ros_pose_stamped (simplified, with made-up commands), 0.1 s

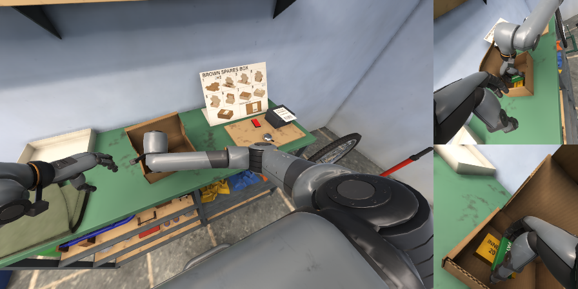R 585 61 55, -1 -1 -100, 98 19 -1, 71, tips 16 -6 124, 27 80 125, 6 82 125, -16 80 121. L 472 219 184, 11 0 -99, -67 74 -8, 59, tips 16 -9 124, 27 -84 125, 6 -85 124, -16 -84 121. Base. Head -24 50. Camera 121 -31 608, 59 -26 -76, -40 -92 0
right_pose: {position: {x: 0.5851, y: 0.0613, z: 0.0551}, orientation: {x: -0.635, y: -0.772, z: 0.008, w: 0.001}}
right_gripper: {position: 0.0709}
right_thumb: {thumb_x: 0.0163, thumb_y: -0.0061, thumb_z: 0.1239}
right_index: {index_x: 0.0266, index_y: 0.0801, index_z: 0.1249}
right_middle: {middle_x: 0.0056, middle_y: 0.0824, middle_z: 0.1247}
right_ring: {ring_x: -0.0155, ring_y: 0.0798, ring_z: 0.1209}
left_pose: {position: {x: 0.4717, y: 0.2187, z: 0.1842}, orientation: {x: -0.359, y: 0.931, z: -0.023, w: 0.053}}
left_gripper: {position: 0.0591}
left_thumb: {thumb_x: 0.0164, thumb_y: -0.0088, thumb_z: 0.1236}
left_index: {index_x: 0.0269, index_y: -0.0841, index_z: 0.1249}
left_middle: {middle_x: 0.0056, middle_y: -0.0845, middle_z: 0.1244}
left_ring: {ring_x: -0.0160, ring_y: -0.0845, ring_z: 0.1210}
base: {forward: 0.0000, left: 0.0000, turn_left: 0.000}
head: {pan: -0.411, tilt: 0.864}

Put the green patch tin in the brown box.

right_pose: {position: {x: 0.5855, y: 0.0607, z: 0.0455}, orientation: {x: -0.636, y: -0.772, z: 0.006, w: 0.002}}
right_gripper: {position: 0.0556}
right_thumb: {thumb_x: 0.0176, thumb_y: 0.0179, thumb_z: 0.1268}
right_index: {index_x: 0.0256, index_y: 0.0655, index_z: 0.1229}
right_middle: {middle_x: 0.0056, middle_y: 0.0744, middle_z: 0.1235}
right_ring: {ring_x: -0.0157, ring_y: 0.0776, ring_z: 0.1211}
left_pose: {position: {x: 0.4716, y: 0.2188, z: 0.1844}, orientation: {x: -0.359, y: 0.931, z: -0.023, w: 0.053}}
left_gripper: {position: 0.0595}
left_thumb: {thumb_x: 0.0165, thumb_y: -0.0085, thumb_z: 0.1236}
left_index: {index_x: 0.0269, index_y: -0.0843, index_z: 0.1249}
left_middle: {middle_x: 0.0056, middle_y: -0.0851, middle_z: 0.1244}
left_ring: {ring_x: -0.0157, ring_y: -0.0841, ring_z: 0.1210}
base: {forward: 0.0001, left: 0.0000, turn_left: 0.000}
